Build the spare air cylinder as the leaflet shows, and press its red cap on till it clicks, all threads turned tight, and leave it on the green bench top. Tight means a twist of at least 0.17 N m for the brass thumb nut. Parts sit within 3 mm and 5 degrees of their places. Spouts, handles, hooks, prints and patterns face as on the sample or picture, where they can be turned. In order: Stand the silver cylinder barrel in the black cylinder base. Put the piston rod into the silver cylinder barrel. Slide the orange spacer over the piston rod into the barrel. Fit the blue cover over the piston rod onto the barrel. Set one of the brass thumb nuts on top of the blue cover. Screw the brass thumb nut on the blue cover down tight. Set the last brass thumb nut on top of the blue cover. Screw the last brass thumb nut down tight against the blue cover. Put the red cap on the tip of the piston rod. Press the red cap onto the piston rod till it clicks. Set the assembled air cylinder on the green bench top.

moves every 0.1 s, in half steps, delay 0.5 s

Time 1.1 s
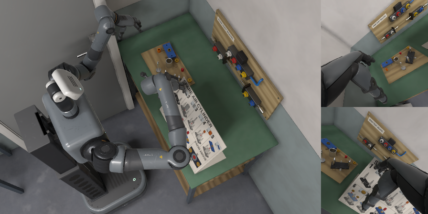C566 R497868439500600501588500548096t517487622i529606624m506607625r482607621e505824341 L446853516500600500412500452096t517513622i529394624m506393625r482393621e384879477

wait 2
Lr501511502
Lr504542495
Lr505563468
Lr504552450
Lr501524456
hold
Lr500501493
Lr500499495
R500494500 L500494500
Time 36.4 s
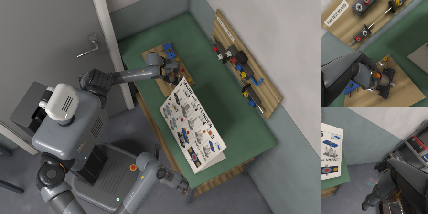C566 R500860327500600500591500459096t517487622i529606624m506607625r482607621e427816261 L501910487500600500410500456017t517470624i525437625m506437625r486457557e393870454

Li500499499r500501505
Lr500500504
hold
hold
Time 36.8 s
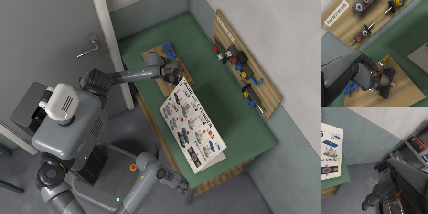C566 R500860327500600500591500459096t517487622i529606624m506607625r482607621e427816261 L501910487500600500410500456028t517475624i525431625m506431625r487458559e393870454

hold
L500480500
L500456500
L500436507
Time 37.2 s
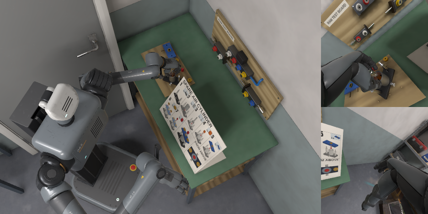C566 R500860327500600500591500459096t517487622i529606624m506607625r482607621e427816261 L501910487500600500410500456033t517478624i526429624m506428625r487460566e393870454

L498432521500502500500t500503500i500497500m500497500
L494470553500504500500t500508500i501491500m500492500
L490516586500504500500t500514500i501486500m500487500
L489542601500504500500t500512500i501488500m500488500
L489548604502504499500m500493500
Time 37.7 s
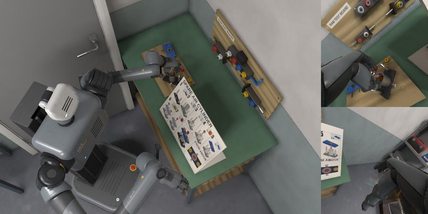C566 R500860327500600500591500459096t517487622i529606624m506607625r482607621e427816261 L501906487500600500410500456033t517478624i526429624m506428625r487459566e393869455

L487548603502504499500
L488546600502504499500
L488544597502504499500
L491542590502504499500
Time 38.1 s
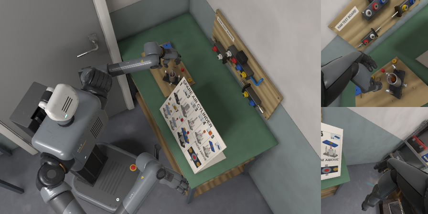C566 R500860326500600501591500459096t517487622i529606624m506607625r482607621e427816261 L500899498500600500409500458048t517485624i527420624m506421625r487459566e394866461

L492532572502504499500
L493522549
L496512525
hold
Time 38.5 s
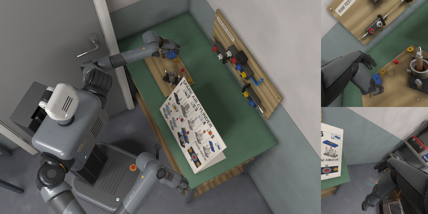C566 R500860327500600501591500459096t517487622i529606624m506607625r482607621e427816261 L498910520500600500408500461062t517493624i527414624m506414625r487459566e398862468

hold
hold
hold
hold
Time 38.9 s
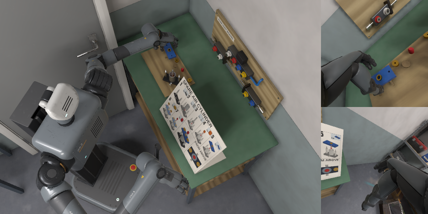C566 R500860327500600500591500459096t517487622i529606624m506607625r482607621e427816261 L497918536500600500407500464063t517493624i527414624m506414625r487459566e404859474

hold
L502522496
L504542495500498500500
L503546498
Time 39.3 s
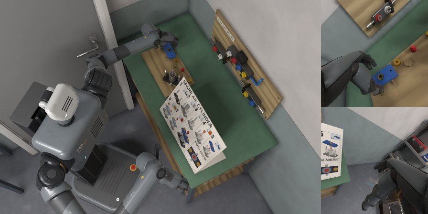C566 R500860327500600500591500459096t517487622i529606624m506607625r482607621e427816261 L497918537500600500407500464063t517493624i527414624m506414625r487459566e405859474

L502536499t500497500i500504500m500503500
L500520500t500492500i499509500m500508500
Lt500488500i499513500m500512500
Lt500489500i499512500m500512500
Lt500490500i500498500m500505500
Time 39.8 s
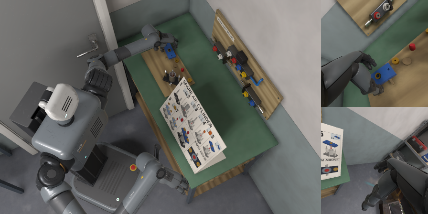C566 R500860327500600500591500459096t517487622i529606624m506607625r482607621e427816261 L497923536500600500407500463063t517493624i527414624m506414625r487459566e406860473

Lt501498499i500500499m500501499
Lt501492498i500503499m500503498r500500498
Lt501487497i499508499m500508497r500500497
Lt501485498
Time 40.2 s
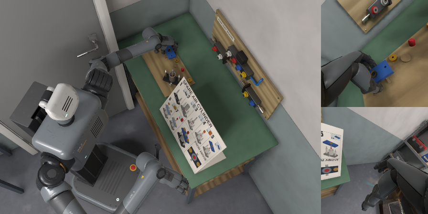C566 R500860327500600500591500459096t517487622i529606624m506607625r482607621e427816261 L497928536500600500407500463049t517486624i526421625m506421625r487459566e407862472

Lt501484498i499509499m500509498r500500497
Lr500500497
hold
Lr500500497
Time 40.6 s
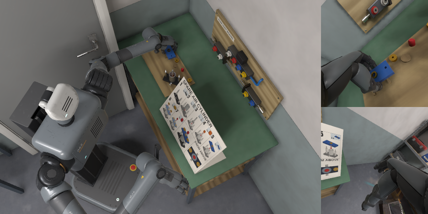C566 R500860327500600500591500459096t517487622i529606624m506607625r482607621e427816261 L497928536500600500407500463045t517484623i526423624m506423625r487459566e407862472

hold
hold
Lr500499498
hold
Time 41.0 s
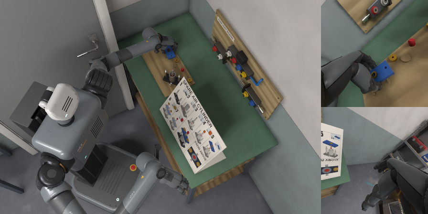C566 R500860327500600500591500459096t517487622i529606624m506607625r482607621e427816261 L497928536500600500407500463043t517484623i526424624m506424624r487459562e407862472

hold
L500478497500504500500r500499498
L500458493500510500500
L502452482500524500500
L502458469500542500500
L502460459500558500500
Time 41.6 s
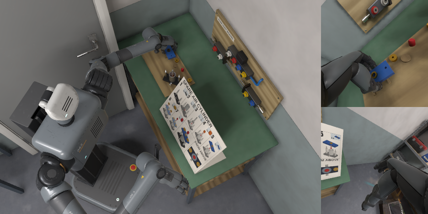C566 R500860327500600500591500459096t517487622i529606624m506607625r482607621e427816261 L497928536500600500407500463043t517484623i526424624m506424624r487459558e407862472

L504460450500568500500
L506460447498572501500
L506462447498572501500
L504462448498574501500
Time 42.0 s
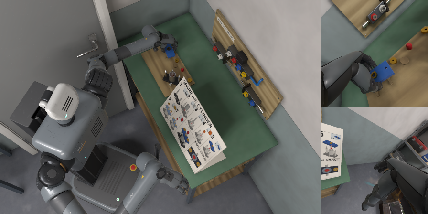C566 R500860327500600500591500459096t517487622i529606624m506607625r482607621e427816261 L497921534500600500404500472043t517484624i526424624m506424624r486458556e405859474

L504462448500574500500
L506460447500574500500
L506462447498572501500
L506462447498572501500
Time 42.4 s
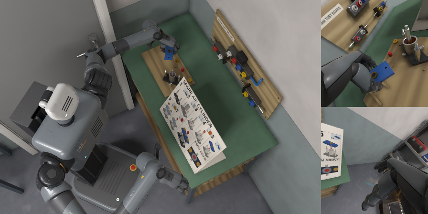C566 R500860327500600500591500459096t517487622i529606624m506607625r482607621e427816261 L498913524500600500402500519043t517484624i526425624m506424624r486458556e404852480

L506462447498574501500
L505460445498574501500
L505462445498574501500
L505462445500574500500e543468516
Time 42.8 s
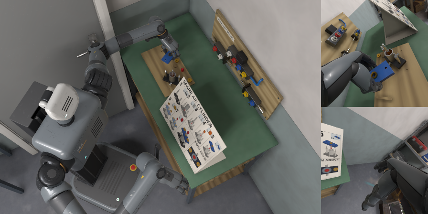C566 R500860327500600500591500459096t517487622i529606624m506607625r482607621e427816261 L498905513500600501426500568043t517484624i526425624m506424624r486458556e409847484

L506462447500572500500e540446521
L504472450501568502500e541432522
L503490456500560503500e539436516
L500516473498538501500e530462508
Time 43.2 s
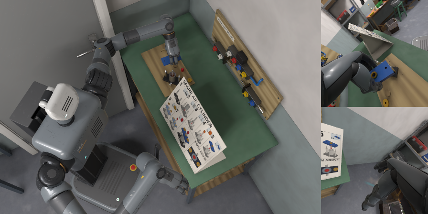C566 R500860327500600500591500459096t517487622i529606624m506607625r482607621e427816261 L499897502500600500472500596043t517484624i526425624m506424624r486458556e418843487

L500536490500514500500t500484497i500507499e516490501
L499528498e507502500
hold
hold
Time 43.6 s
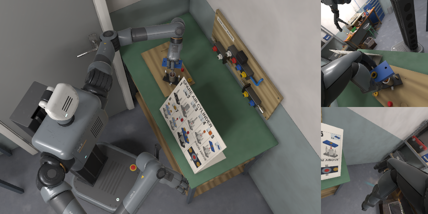C566 R500860327500600500591500459096t517487622i529606624m506607625r482607621e427816261 L500890491500600500525499597043t517484624i526425624m506424624r486458556e426832491

L499498498500500500500
hold
hold
hold
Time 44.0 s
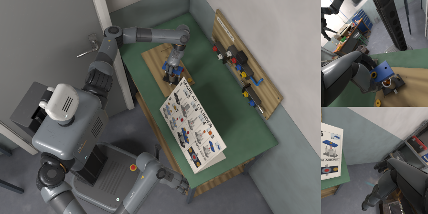C566 R500861327500600500591500459096t517487622i529606624m506607625r482607621e427816261 L500895487500600500542500591043t516484623i526424624m506424624r486458556e430828492

hold
L500508503
L501518504
L501520504
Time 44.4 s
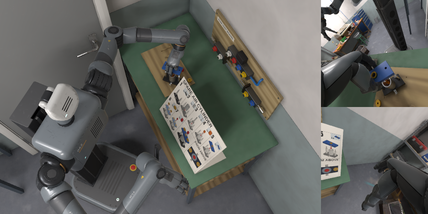C566 R500860327500600500591500459096t517487622i529606624m506607625r482607621e427816261 L500895487500600500542500591043t516484623i526425624m506424624r486458556e430828492

L501518502
L500516500
L499516498
L497518500t502484497
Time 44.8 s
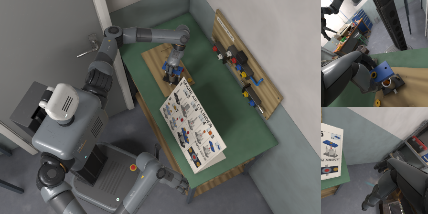C566 R500860327500600500591500459096t517487622i529606624m506607625r482607621e427816261 L500896488500600500542500591043t516484623i526425624m506424624r486458556e431828492

L497520502
L498520501
L498518501
L498516501
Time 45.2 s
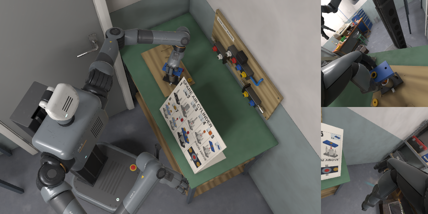C566 R500860327500600500591500459096t517487622i529606624m506607625r482607621e427816261 L501900488499600500542500591043t516484623i526425624m506424624r486458556e432830491

L498512501
L497508500
hold
hold
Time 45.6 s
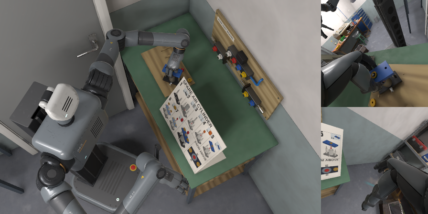C566 R500860327500600500591500459096t517487622i529606624m506607625r482607621e427816261 L500905488500600500542500591043t516484623i526424624m506424624r486458556e432832491

hold
hold
hold
L500506500
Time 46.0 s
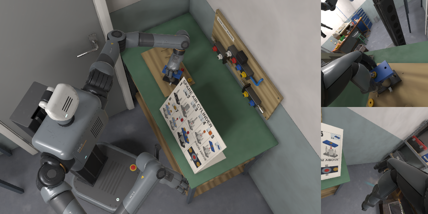C566 R500860326500600500591500459096t517487622i529606624m506607625r482607621e427816261 L500907488500600500542500591043t516484623i526424624m506424624r486458556e433834490

L500516500
L500522500
L500520500
L498510501
L498502501t503484498
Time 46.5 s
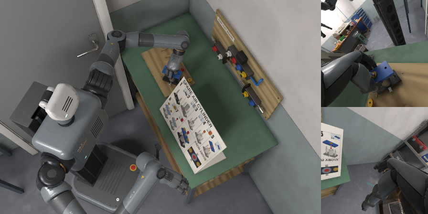C566 R500860327500600500591500459096t517487622i529606624m506607625r482607621e427816261 L500908488500600500542500591043t516484623i526424624m506424624r486458556e433834490

hold
hold
Lt501488499i500506500m500506499
Lt500496500i500502500m500502500
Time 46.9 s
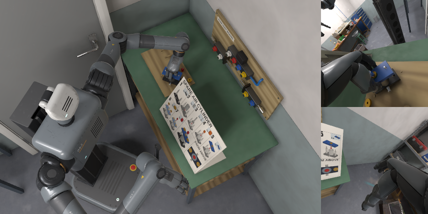C566 R500860327500600500591500459096t517487622i529606624m506607625r482607621e427816261 L500912488500600500542500591043t516484623i526424624m506424624r486458556e434836489

Lt500501500i500499500m500499500
Lt500501500m500499500
Lt500501500i500498500m500498500
Lt500502500i500498500m500498500
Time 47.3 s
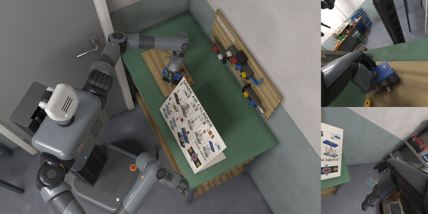C566 R500860326500600501591500459096t517487622i529606624m506607625r482607621e427816261 L500912488500600500542500591043t517484623i526424624m506424624r486458556e434836489

L500500500t500505500i501494500m500494500r500501502
Lt500507500i501492500m500492500r500501505
Lt500505500r500501505
Lr500501505
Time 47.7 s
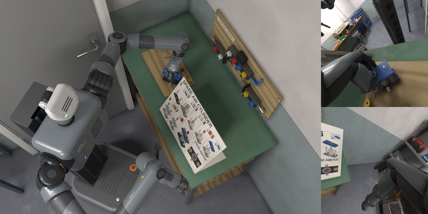C566 R500860327500600500591500459096t517487622i529606624m506607625r482607621e427816261 L500912488500600500542500591047t516486624i526423624m506423625r486458556e434836489

Lr500501505
Lr500501505
hold
hold
